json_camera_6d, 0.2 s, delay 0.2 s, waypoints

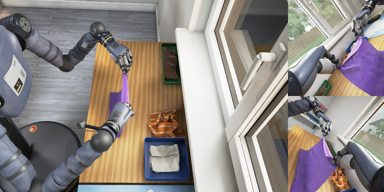R -87 67 1085, 17 8 98, 36 -93 2, 0, tips 10 52 122, 21 42 123, 0 56 127, -11 43 119, -27 49 110. L -90 -119 1205, 34 81 47, -62 -18 76, 0, tips 13 -46 123, 22 -51 126, 9 -54 128, -11 -43 120, -28 -49 109. Base. Camera 1846, 5 -59 -80
{"right": {"position": [-0.087, 0.067, 1.085], "rotation": [-0.919, -0.346, 0.188, 0.356, -0.934, 0.019], "gripper": 0.000, "thumb": [0.010, 0.052, 0.122], "index": [0.021, 0.042, 0.123], "middle": [0.000, 0.056, 0.127], "ring": [-0.011, 0.043, 0.119], "little": [-0.027, 0.049, 0.110]}, "left": {"position": [-0.090, -0.119, 1.205], "rotation": [-0.703, 0.553, -0.448, -0.624, -0.175, 0.762], "gripper": 0.000, "thumb": [0.013, -0.046, 0.123], "index": [0.022, -0.051, 0.126], "middle": [0.009, -0.054, 0.128], "ring": [-0.011, -0.043, 0.120], "little": [-0.028, -0.049, 0.109]}, "base": [0.000, 0.000, 0.000]}

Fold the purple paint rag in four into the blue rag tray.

{"right": {"position": [-0.067, 0.087, 1.111], "rotation": [-0.920, -0.345, 0.188, 0.354, -0.935, 0.018], "gripper": 0.000, "thumb": [0.020, 0.083, 0.103], "index": [0.018, 0.026, 0.114], "middle": [0.005, 0.040, 0.119], "ring": [-0.012, 0.043, 0.119], "little": [-0.027, 0.050, 0.110]}, "left": {"position": [-0.069, -0.100, 1.233], "rotation": [-0.703, 0.554, -0.446, -0.636, -0.207, 0.743], "gripper": 0.000, "thumb": [0.019, -0.081, 0.103], "index": [0.018, -0.027, 0.114], "middle": [0.005, -0.038, 0.119], "ring": [-0.011, -0.043, 0.120], "little": [-0.028, -0.049, 0.109]}, "base": [0.000, 0.000, 0.001]}
